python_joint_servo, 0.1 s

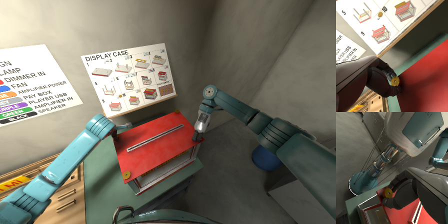R joints 62 21 -64 57 94 -102 -112, 439 -155 291, 0 0 -100, -83 55 0, 27, tips 15 23 125, 21 65 126, 4 65 125. L joints 20 31 -30 115 3 -99 65, 444 269 292, 0 0 -100, -83 -56 -1, 25, tips 14 -23 125, 21 -64 126, 5 -63 126. Torso joints 564. Base. Head 0 45. Camera 96 0 805, 71 0 -70, 0 -100 0
right.servo_j([1.077, 0.359, -1.120, 0.996, 1.636, -1.787, -1.962])
right.gripper.move(0.027)
right.move_thumb(0.015, 0.023, 0.125)
right.move_index(0.021, 0.065, 0.126)
right.move_middle(0.004, 0.065, 0.125)
left.servo_j([0.348, 0.543, -0.528, 2.004, 0.052, -1.727, 1.136])
left.gripper.move(0.025)
left.move_thumb(0.014, -0.023, 0.125)
left.move_index(0.021, -0.064, 0.126)
left.move_middle(0.005, -0.063, 0.126)
torso.move(0.564)
base.move(0.000, 0.000, 0.000)
head.move(0.001, 0.780)

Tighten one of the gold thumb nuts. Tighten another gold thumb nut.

right.servo_j([1.073, 0.364, -1.117, 0.999, 1.636, -1.783, -1.957])
right.gripper.move(0.026)
right.move_index(0.021, 0.066, 0.126)
right.move_middle(0.004, 0.061, 0.126)
left.servo_j([0.353, 0.541, -0.529, 2.001, 0.061, -1.730, 1.127])
left.gripper.move(0.023)
left.move_thumb(0.015, -0.024, 0.125)
left.move_index(0.021, -0.065, 0.126)
left.move_middle(0.005, -0.057, 0.126)
head.move(0.003, 0.779)
